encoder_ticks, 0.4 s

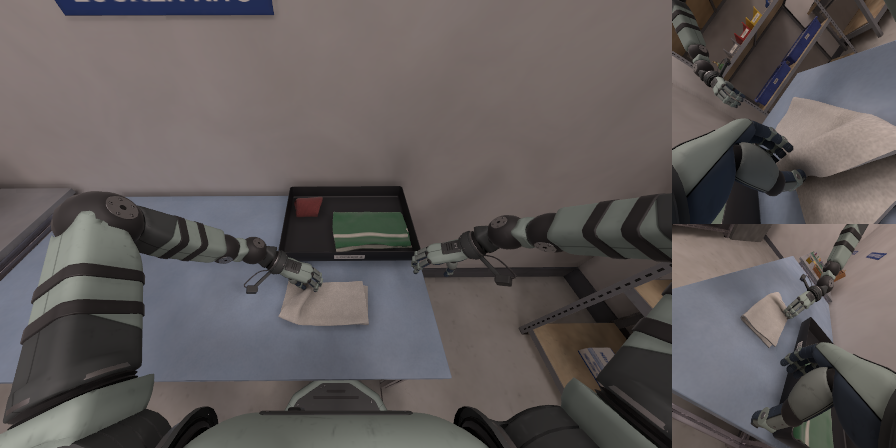R joints 143 36 -7 113 -14 -32 -101, 417 -254 929, 0 0 -100, 17 99 0, 66, tips 12 0 104, 18 79 106, 3 79 105, -10 79 102. L joints 107 26 20 100 -23 -29 -107, 413 78 836, -4 -26 -97, 17 95 -26, 26, tips 13 -20 104, 18 -58 105, 3 -59 105, -10 -58 102. Torso joints 738. Base. Head 0 50. Camera 132 -1 1467, 64 0 -77, 0 -100 0
3672,2459,1966,3338,1884,1686,898,66,12,0,104,18,79,106,3,79,105,-10,79,102,3263,2349,2277,3185,1790,1716,832,26,13,-20,104,18,-58,105,3,-59,105,-10,-58,102,738,0,0,2048,2048,2617

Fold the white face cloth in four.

3672,2459,1966,3337,1884,1686,898,66,13,0,105,18,79,105,4,79,105,-10,79,102,3293,2265,2265,3192,1857,1766,849,12,13,-28,103,18,-52,105,3,-55,104,-10,-52,102,738,0,0,2048,2048,2616
